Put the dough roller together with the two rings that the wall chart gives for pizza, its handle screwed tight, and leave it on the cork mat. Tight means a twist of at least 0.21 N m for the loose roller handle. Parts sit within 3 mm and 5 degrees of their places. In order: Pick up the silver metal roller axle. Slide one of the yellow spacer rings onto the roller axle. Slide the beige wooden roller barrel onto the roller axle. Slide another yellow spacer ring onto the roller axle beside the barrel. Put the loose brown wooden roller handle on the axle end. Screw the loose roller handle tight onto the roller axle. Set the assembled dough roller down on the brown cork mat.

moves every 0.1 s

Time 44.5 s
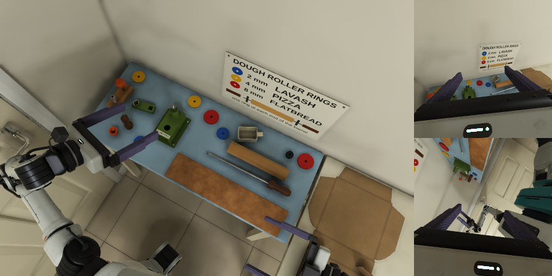C569 R531715256415525545462530412128e572744168 L454679330569538561571480432128e362711303

hold
R500498500 L500498500
R500492500e500492500 L500492500e500492500
R500484500e500484500 L500484500e501485501
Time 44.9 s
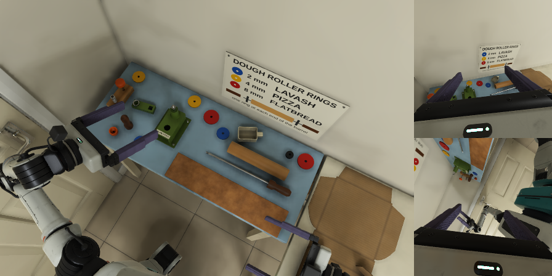C569 R531712256415525545462530412128e572742168 L454676330569538561571480432128e361709303

R500478500e500479501 L500478500e498477498
R500474500e501477502 L500474500e494470494
R500476500e501478501 L500477500e497474497
R500481500e500481500 L500481500e500481500
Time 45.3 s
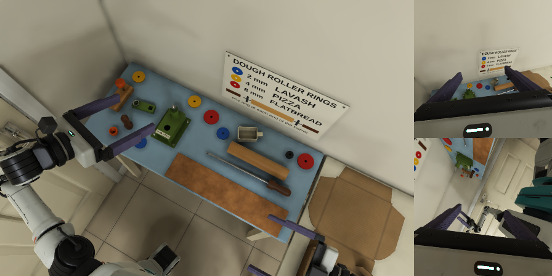C569 R531702256415526545462530412128e573733169 L454666330569538561571480432128e360698301

R500483500e500482499 L500482500e502484502
R500482500e500482500 L500481500e500482500
R500482500e500482500 L500482500e500483500
R500482500e500482500 L500483500e500482500
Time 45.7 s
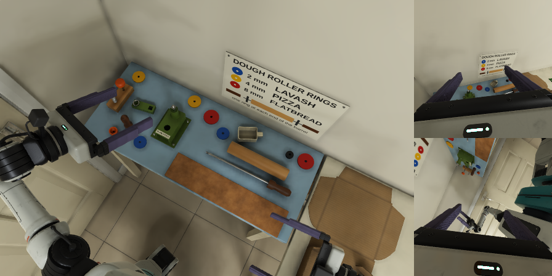C569 R531694256415526545462530412128e573724169 L454657330569538561571480432128e360690301

R500483500e500482499 L500483500e501483501
R500487500e499484498 L500487500e506491506
Re498491498 L500494500e508499507
hold
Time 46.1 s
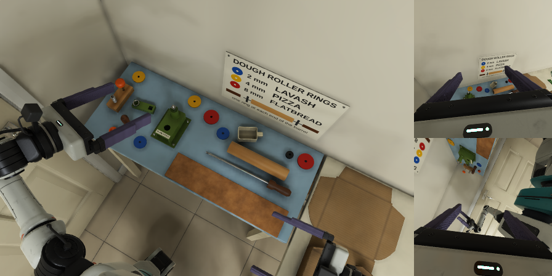C569 R531689256415526545462530412128e572718168 L454653330569538561571480432128e362686303

R500500500
hold
hold
L500500500 B501500500
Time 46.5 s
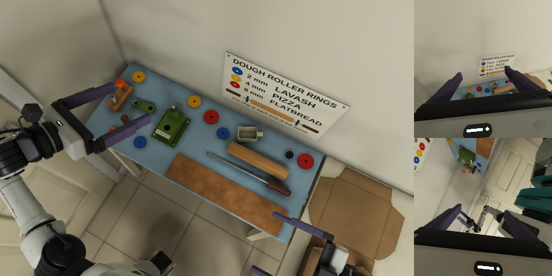C569 R531689256415525546462530412128e572718168 L454653330569538561571480432128e362686303

B510500504
B525500510
B539501515
B546501518
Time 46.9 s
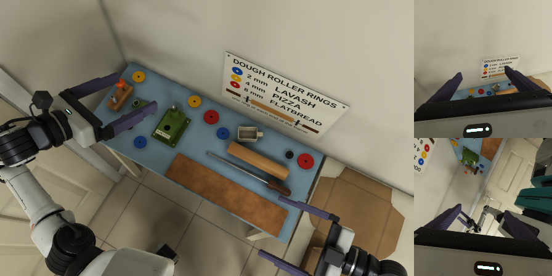C569 R537689268413525543465530411128e579718179 L458653340567538564573480435128e365686308

B545501518
B536500514
B520500508
hold
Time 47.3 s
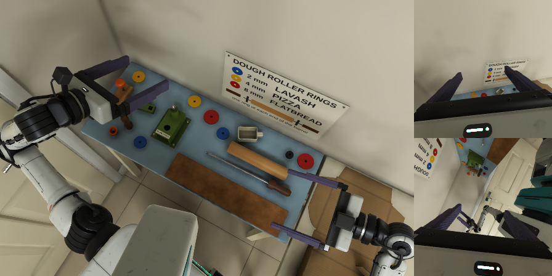C569 R543690282412525539468529410128e590718196 L462654351565538566575480438128e371686316

hold
hold
hold
hold
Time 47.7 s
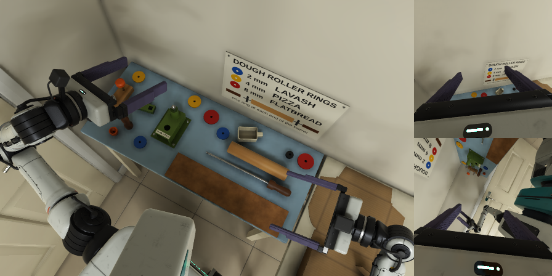C569 R543689281412525539468530410128e590718196 L461653350565538566575480437128e371686316

hold
hold
R502503502499501500500 L499507506498497500500
R504507505497501500500 L497515513497494500500
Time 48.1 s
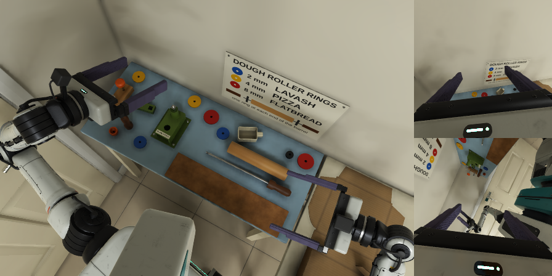C569 R543690281412526540468529410128e590718196 L460655351563539567577479440128e371686316

R507512509495502501500 L494526522495491500500
R509516512493503501500 L492535530492487499500
R510519513492503500500 L491539534491485499500
R510520513493504500500 L490540534492484500500
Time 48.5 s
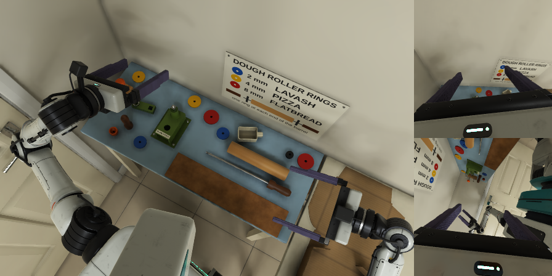C569 R547697286413529540464519409128e590718197 L457671365549547573587472459128e376696320

R509521513493504500500 L489542533493483501500
R510522512493503499500 L489542532493483501500
R509522512493503499500 L489542532493483501500
R509523512494504499500 L489543531493484502500
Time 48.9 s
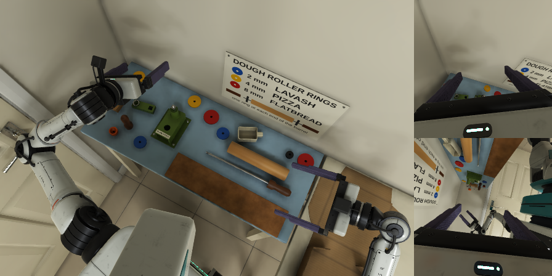C569 R551707292416534541459509409128e589718199 L452690379529556578595471486128e376701319

R508524511494503498500 L489543530494484502500
R508525511494503498460 L488542529495483502460e507502505
R507525511495503497460 L488543528495483503460e512511508
R507527510495502497460 L488544527495484503460e518517509
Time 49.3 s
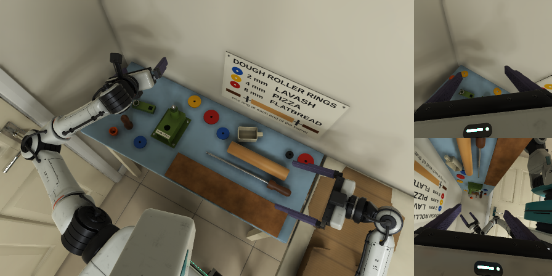C569 R555719297419540542456503410118e589719202 L447709392507563577596474513118e379702321

R507528509496502497500 L488544526496484504500
R506529508496502496460 L487545524497484505468
R505531507496502495460 L487545522498484506500
R504532507497501494470 L487545522498484507500
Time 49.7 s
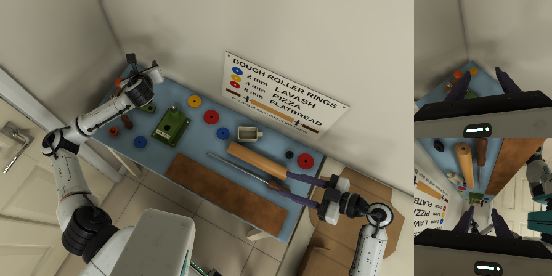C569 R557732300422548541454500411044e587720204 L442729403483567572591483537075e388711324

R504533507497501495500 L487545521498484507500
R503533506497501495500 L486545520499484507500
R503534506497501494500 L486545520499485507500
R503535506497501495500 L486545520499486506500
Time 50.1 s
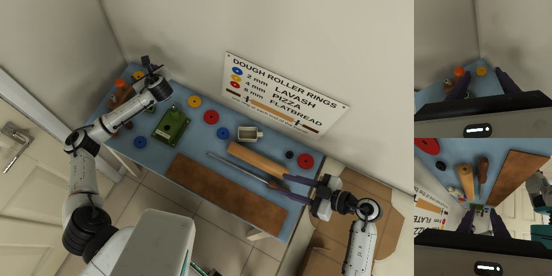C569 R559747303427556539453500412043e586722206 L436750412459566563581494558075e401719326

R502536506498501496500 L485544521499487505500
R501535505498501496500 L486542520499488505500
R501528504498500496500 L488532516499492504500
R500521502 L491521511
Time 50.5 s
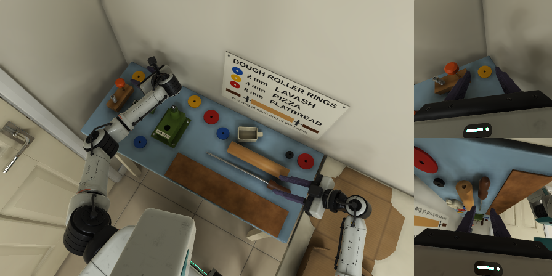C569 R559761305430560538453500412043e583725208 L430766419446564555571501570075e414723328

R499511501 L495510506500499500500
hold
hold
hold
hold
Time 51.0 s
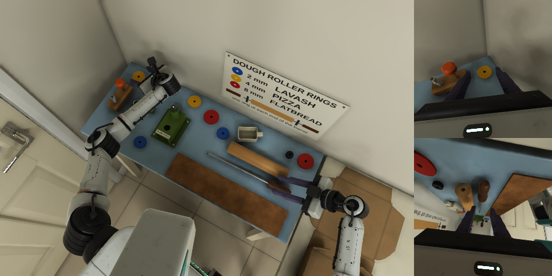C569 R559763305430561538452500412043e583726208 L429767420445564555571500571075e415723328

hold
R499507502 L497505504
R498514505 L494511509
R497520505500501500500 L492515512
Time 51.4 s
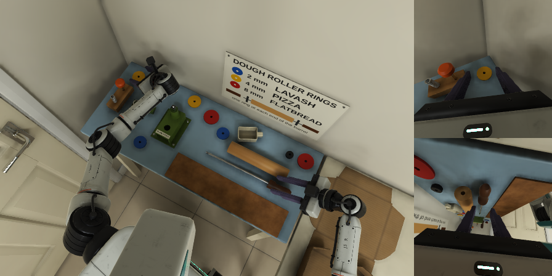C569 R558767306430561538452500412043e582727209 L427771423445564554571500571075e416723328

R497522504 L492517511501501500500
R498521503 L492516509
R497518502 L493514508
R498513501 L495509506
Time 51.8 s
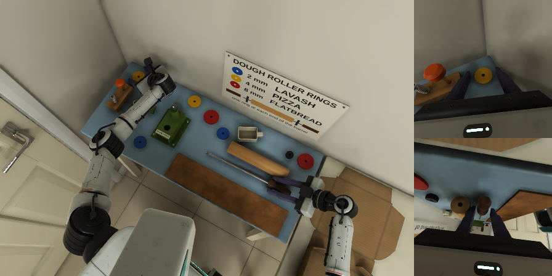C569 R557776308430561538452500412043e579729211 L424777427446563555571500570075e419724328

R500508500 L497505503
R500504500 L499502501
hold
hold
hold
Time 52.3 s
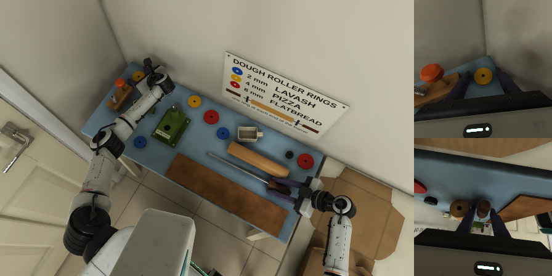C569 R557778308430561539452500413043e579730211 L423778428446563555571500570075e419724328

R500500500500500500460 L500500500500500499460
R500500500500500500460 L500500500500500499460
R500500500500500500460 L500500500500500500460
hold
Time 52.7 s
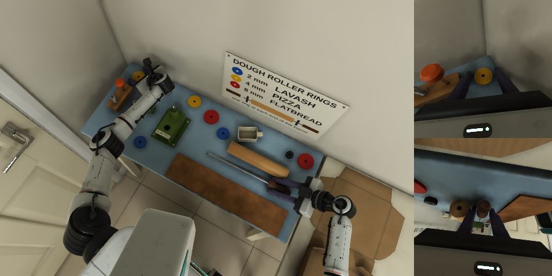C569 R557778308430561539452500413033e579730211 L423778427446563555571499570058e419724328

R500500500500500500460 L500500500500500500460
L500500500500500500490
L500500500500500500490
L500500500500500500490
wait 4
R500484500 L501485499
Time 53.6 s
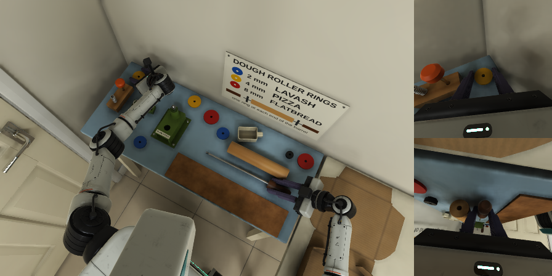C569 R557777307430561538451500413033e579730211 L423778427446563555571500570055e419724328

R500469500 L503470497
R501465499501500501500 L511463489499502496500
R502470498502501503500 L522463481499505492500
R503477498502502504500 L531467475500507489500
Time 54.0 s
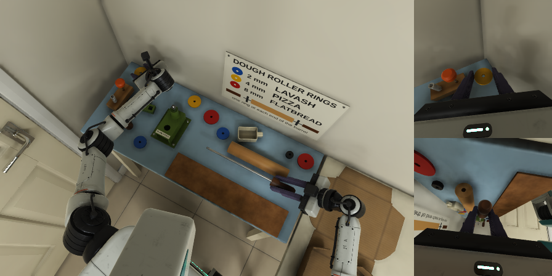C569 R558763307430559540450500413033e582727209 L431761421455568558575493566055e411722328

R504484497502503504500 L537472472500508486500
R504490497502503504500 L539476471499509485500
R505492497502503505500 L540477471498510485500
R504493497502503505500 L540478470498510484500
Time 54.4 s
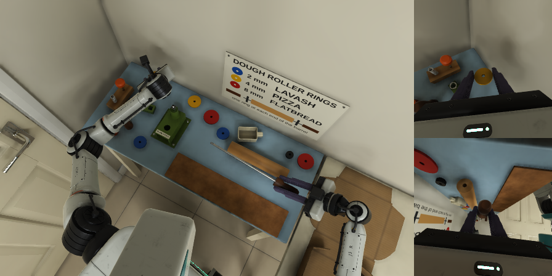C569 R560759306428553545446499416033e583727205 L448750408481576562580476554055e403721326

R505493497502503504500 L540479469498510484500
R505493496502502505500 L540478468498509484500e497506495
R504494496503502505500 L540478467497509484500
R505494496503503505500 L540478466497510484500
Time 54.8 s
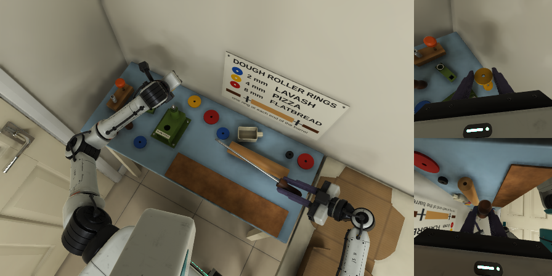C569 R562756304426546550443499418033e583728201 L466740394508579561580458543055e401723324

R505494496503502505500 L539478464496510484500
R505493495503502506500 L538478463495510485500
R504494495503502506500 L537479462495510485500e509509498
R504494495503501506500 L536479461495510485500e511511497
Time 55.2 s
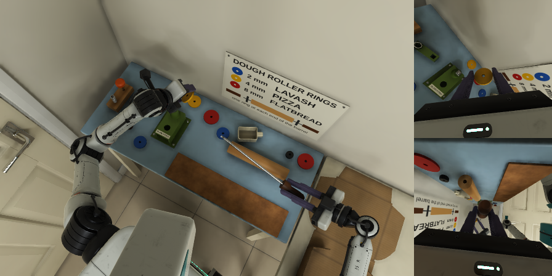C569 R564753302424537554441497419033e582730198 L482730377535577553574442535055e403726323

R505494495503501507500 L535479461494511485500e513510498
R505494495503502507500 L536480460494511485500e515510498
R504495495504501506500 L537481459494510486500e518511498
R504494495504501505500 L537484459495508488500e521511497
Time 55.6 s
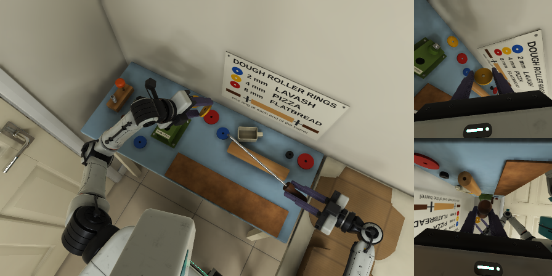C569 R566751300423528557440496420033e581732196 L496722361556572541566431530055e410730322

R503496496502501505500 L536489462495507489500e521511496
R502497498 L528495471497505493500e516509497
R501498499501500501500 L518500482499503496500e511506497
L509502492
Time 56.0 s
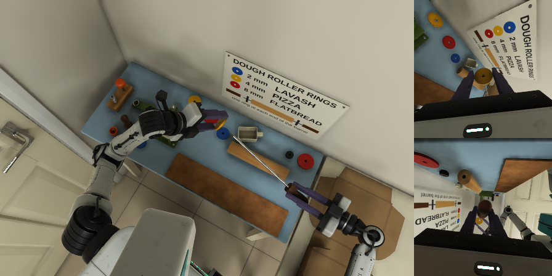C569 R567750299422523558439495421033e581733195 L509720347567566533560425528055e417734321

L502501498
hold
hold
L506503493
L512506487500499500500
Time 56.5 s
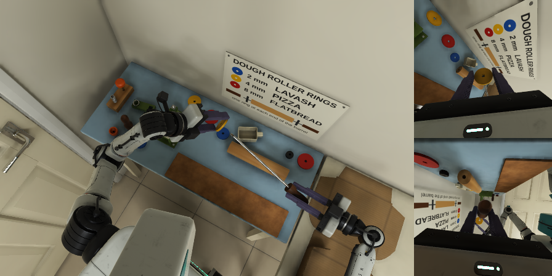C569 R567750299422523558439495421033e581733195 L510720346567566532560425528055e418735320

L513506487
L511505490
L509504492
L507503494
